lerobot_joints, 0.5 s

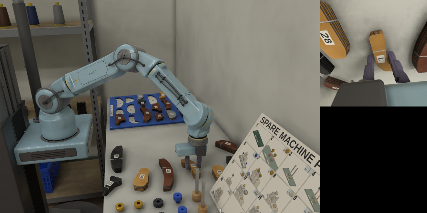R joints 23 59 -21 71 5 63 23, 593 -352 804, 0 0 -100, -100 -6 0, 30. Torso joints 469. Base. Camera 350 -1164 1367, 13 92 -37, 99 -15 -3
{"j1.pos": 22.9, "j2.pos": 58.9, "j3.pos": -20.6, "j4.pos": 71.2, "j5.pos": 4.8, "j6.pos": 63.0, "j7.pos": 22.6, "grip.pos": 42, "t1.pos": 469.0, "forward.pos": 0.0, "left.pos": 0.0, "turn_left.pos": 0.0}

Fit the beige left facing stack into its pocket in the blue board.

{"j1.pos": 22.8, "j2.pos": 58.7, "j3.pos": -20.7, "j4.pos": 71.2, "j5.pos": 4.6, "j6.pos": 63.3, "j7.pos": 22.5, "grip.pos": 21, "t1.pos": 469.1, "forward.pos": 0.0, "left.pos": -0.1, "turn_left.pos": 0.0}
